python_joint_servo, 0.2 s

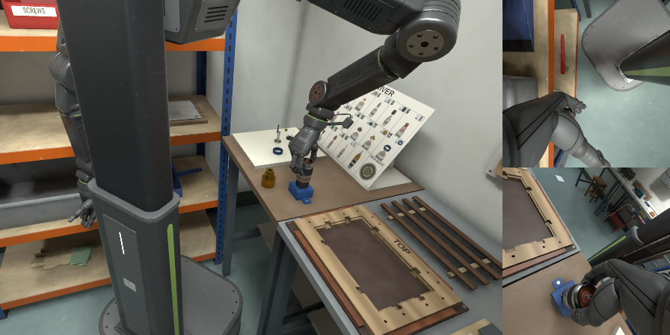R joints 56 71 -114 116 71 -54 -112, 229 -315 900, 27 -10 -96, -91 31 -29, 38, tips 13 13 104, 20 64 105, 5 64 105, -8 34 51, -18 33 46. L joints -25 9 -8 33 10 -25 11, -111 273 625, -81 -5 -58, -56 -18 81, 81, tips 13 10 103, 18 -89 104, 3 -90 105, -11 -90 102, -24 -88 86. Torso joints 926. Base. Camera -521 -512 1375, 75 37 -55, 49 -87 9
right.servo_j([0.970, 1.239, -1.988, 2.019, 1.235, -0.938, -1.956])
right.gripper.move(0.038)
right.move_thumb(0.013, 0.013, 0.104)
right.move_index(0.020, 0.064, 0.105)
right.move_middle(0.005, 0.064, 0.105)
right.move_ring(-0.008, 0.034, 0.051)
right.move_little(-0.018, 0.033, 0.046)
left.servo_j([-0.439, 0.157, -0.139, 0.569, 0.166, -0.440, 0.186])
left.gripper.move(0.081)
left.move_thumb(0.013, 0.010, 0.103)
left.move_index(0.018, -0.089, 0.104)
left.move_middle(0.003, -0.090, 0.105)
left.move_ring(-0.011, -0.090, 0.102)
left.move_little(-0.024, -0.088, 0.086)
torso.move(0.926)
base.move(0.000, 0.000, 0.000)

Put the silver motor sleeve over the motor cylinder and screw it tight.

right.servo_j([0.956, 1.256, -1.972, 2.016, 1.263, -0.896, -1.867])
right.gripper.move(0.023)
right.move_thumb(0.013, 0.021, 0.103)
right.move_index(0.020, 0.060, 0.105)
right.move_middle(0.005, 0.059, 0.104)
right.move_ring(-0.008, 0.034, 0.050)
right.move_little(-0.017, 0.033, 0.045)
